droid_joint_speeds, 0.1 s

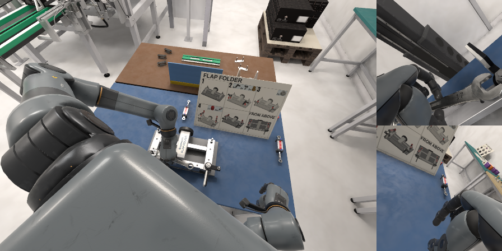R joints -33 28 -43 134 -30 -66 51, 322 -143 128, 0 -1 -100, 100 -8 0, 12, tips 17 27 124, 25 66 125, 6 44 74, -13 40 67. L joints 16 79 -63 106 -72 65 38, 245 236 86, 4 -20 -98, 87 50 -7, 5, tips 16 -30 107, 25 -59 108, 6 -45 64, -14 -43 57. Torso joints 853. Base. Head 36 58. Camera 106 40 743, 43 31 -85, 59 -81 0

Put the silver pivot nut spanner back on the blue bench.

[0.00, 0.00, 0.01, 0.00, 0.01, 0.00, 0.00, 0.88, 0.000, 0.000, 0.000, 0.000, 0.000, 0.000, 0.000, 0.000, 0.000, 0.000, 0.000, 0.000, 0.01, -0.01, 0.00, 0.00, 0.00, 0.00, 0.01, 1.00, 0.000, 0.000, 0.000, 0.000, 0.000, 0.000, 0.000, 0.000, 0.000, 0.000, 0.000, 0.000, 0.000, 0.000, 0.000, 0.00, 0.00, 0.00]
